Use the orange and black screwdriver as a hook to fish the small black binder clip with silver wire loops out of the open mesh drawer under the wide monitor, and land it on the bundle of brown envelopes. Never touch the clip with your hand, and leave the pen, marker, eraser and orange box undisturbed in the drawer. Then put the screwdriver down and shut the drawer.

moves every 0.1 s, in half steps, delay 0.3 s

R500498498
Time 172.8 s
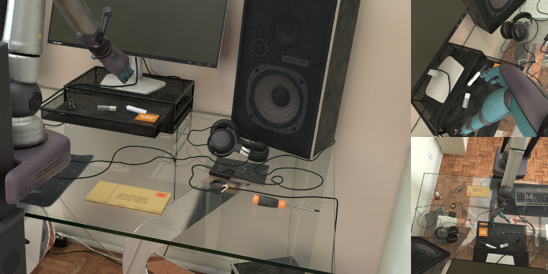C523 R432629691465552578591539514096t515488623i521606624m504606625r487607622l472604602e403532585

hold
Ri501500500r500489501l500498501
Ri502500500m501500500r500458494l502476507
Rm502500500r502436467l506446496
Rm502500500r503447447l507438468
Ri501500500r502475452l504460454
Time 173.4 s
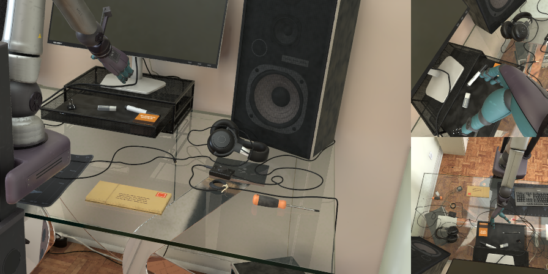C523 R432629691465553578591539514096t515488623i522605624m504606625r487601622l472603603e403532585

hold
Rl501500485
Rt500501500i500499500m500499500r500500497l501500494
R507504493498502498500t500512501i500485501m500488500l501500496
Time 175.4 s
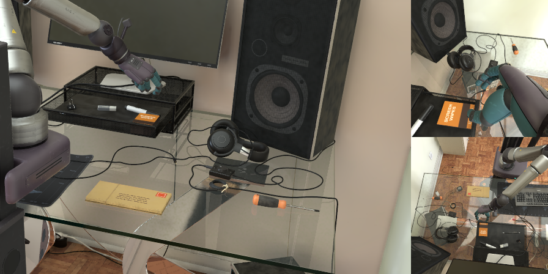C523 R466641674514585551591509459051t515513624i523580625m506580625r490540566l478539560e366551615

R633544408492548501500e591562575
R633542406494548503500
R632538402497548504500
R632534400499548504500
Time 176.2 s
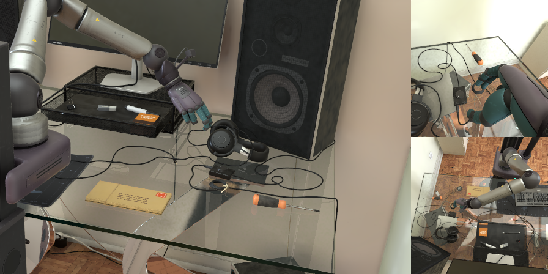C523 R510655645535589528556504417052t515513624i523580625m506580625r490540566l478539560e393571640

R602538404493542505500
R593540407493540505500
R589540409491540505500
R585544408489540506500
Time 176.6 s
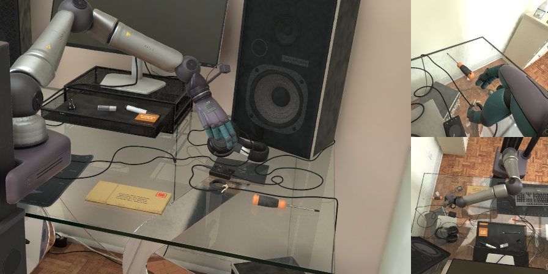C523 R530661628538591516533503406052t515513624i523580625m506580625r490540566l478539560e414581643

R579544411487538506500
R573542416487536506500
R561536429491530505500
R545526448493522505500
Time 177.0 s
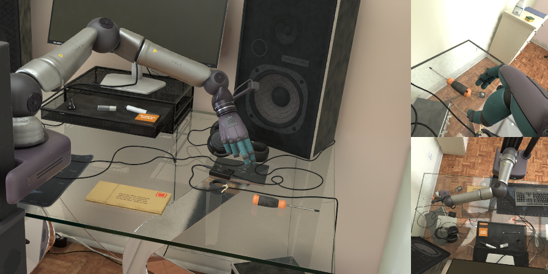C523 R545668614537593503511499401052t515513624i523580625m506580625r490540566l478539560e433593641

R528516466496514503500
hold
hold
hold
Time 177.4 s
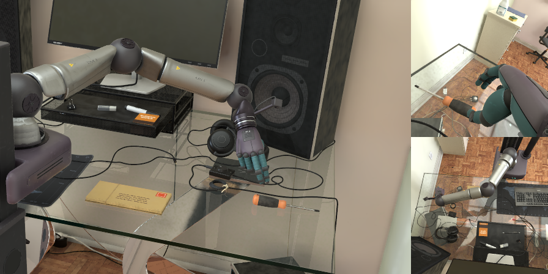C523 R555674602534594491495493400052t515513624i523580625m506580625r490540566l478539560e449605633

hold
hold
hold
R496496499
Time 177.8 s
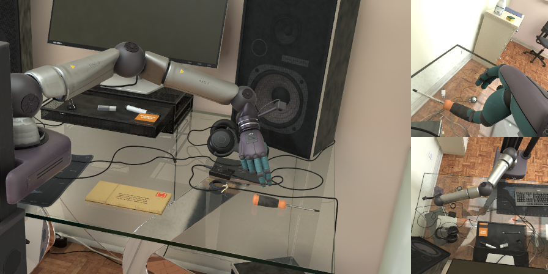C523 R556675601534594490493492401052t515513624i523580625m506580625r490540566l478539560e452607631

hold
hold
hold
R506506499
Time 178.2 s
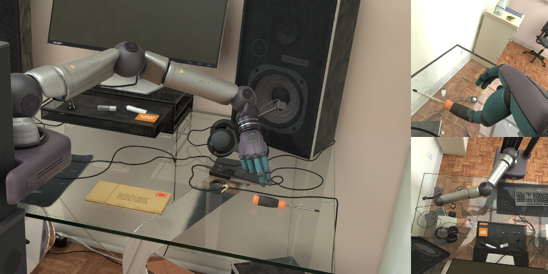C523 R556675601534594490493492401052t515513624i523580625m506580625r490540566l478539560e452607631

R514516502
R531536504500502500500
R543554506
R539568507500502500500
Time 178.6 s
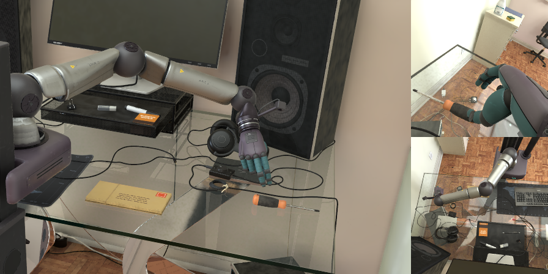C523 R556675601534594490493492401052t515513624i523580625m506580625r490540566l478539560e452607631

R527574504
R512564502
R504550499
R500528498
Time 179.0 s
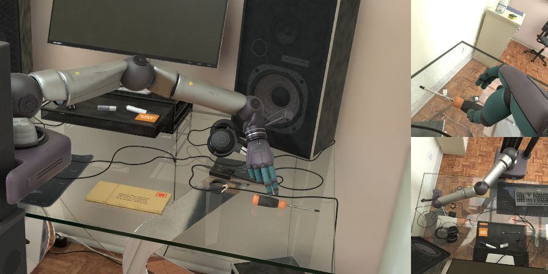C523 R562684602533594490491492401052t515513624i523580625m506580625r490540566l478539560e459614626

hold
hold
hold
hold
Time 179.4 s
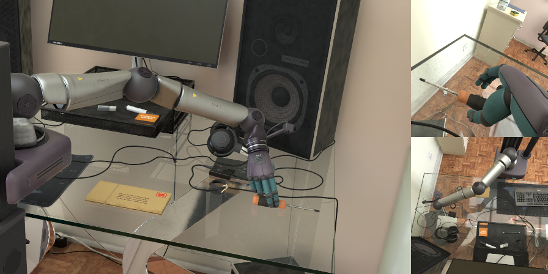C523 R564692602533594490491492401052t515513624i523580625m506580625r490540566l478539560e462621622

R498502500
R498506500
R498510498
R498512498
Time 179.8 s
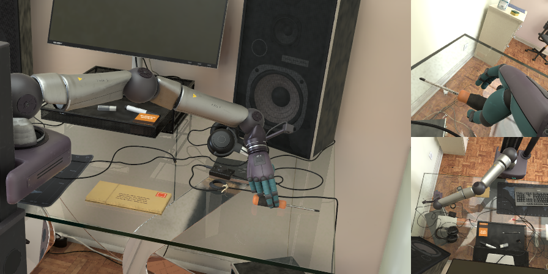C523 R564692602533594490491492401052t515513624i523580625m506580625r490540566l478539560e462622622

R498512498
R498512498
R498512498
R498514498
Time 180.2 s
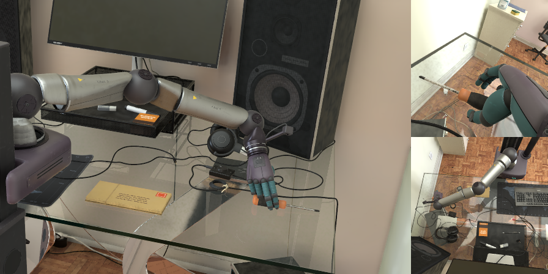C523 R564694602533594490491492401052t515513624i523580625m506580625r490540566l478539560e462623622

R498498498
hold
hold
hold
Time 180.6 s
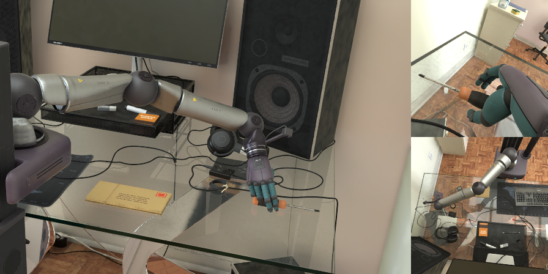C523 R564695603534594490492492401052t515514624i523580625m506580625r490540566l478539560e463624621

Rt499500500
hold
hold
hold
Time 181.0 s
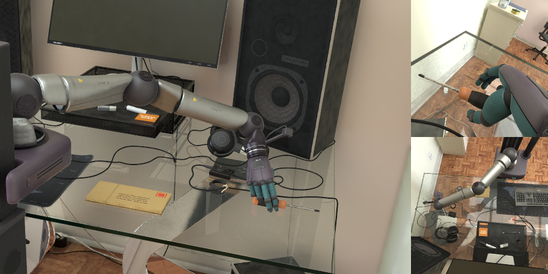C523 R564695602533594490492492401052t515513624i523580625m506580625r490540566l478539560e463624621

R498496498
hold
Rt499500501
Rt500500501
